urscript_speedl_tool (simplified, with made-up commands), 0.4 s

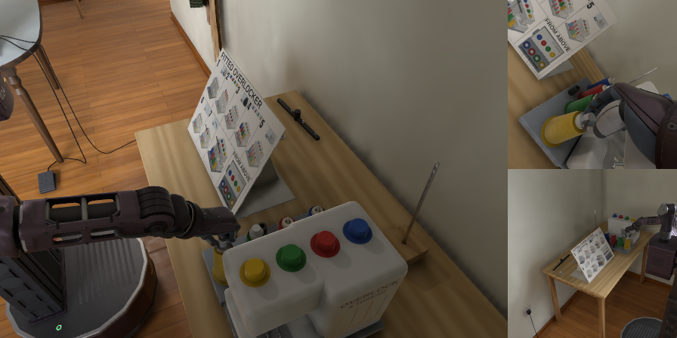R -79 614 398, 11 99 -6, 82 -6 57, 9, tips 13 27 104, 19 48 105, 5 49 105, -9 36 47, -18 35 43. Base. Camera 769, -2 72 70, 100 2 0

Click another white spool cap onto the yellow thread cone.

speedl(in_tool([0.001, -0.001, 0.015, 0.00, -0.02, 0.00]), a=5)
rq_move(255)
set_thumb([0.000, 0.000, 0.000])
set_index([0.000, 0.000, 0.000])
set_middle([0.000, 0.000, 0.000])
set_ring([0.000, 0.000, 0.000])
set_little([0.000, 0.000, 0.000])
set_base([0.000, 0.000, 0.000])
